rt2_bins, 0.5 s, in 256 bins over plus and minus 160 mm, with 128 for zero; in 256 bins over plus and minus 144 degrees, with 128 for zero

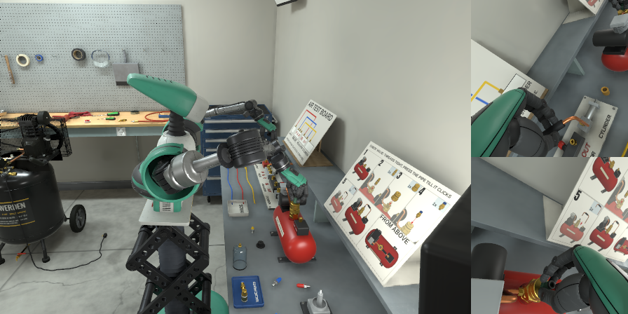R 485 -88 227, -2 0 -100, 91 -42 -1, 8, tips 17 35 125, 24 57 125, 6 59 125, -10 42 56, -22 41 51. L 442 352 302, 1 0 -100, -87 50 -1, 8, tips 15 -35 123, 23 -58 125, 7 -58 125, -10 -43 56, -22 -42 51. Base. Camera 184 -1119 818, 6 93 -37, 100 -6 0

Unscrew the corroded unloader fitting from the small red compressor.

0 128 128 128 128 128 175 255 127 128 128 128 128 128 128 128 128 128 128 128 128 128 128 128 128 128 128 128 128 255 128 128 128 128 128 128 128 128 128 128 128 128 128 128 128 128 128 128
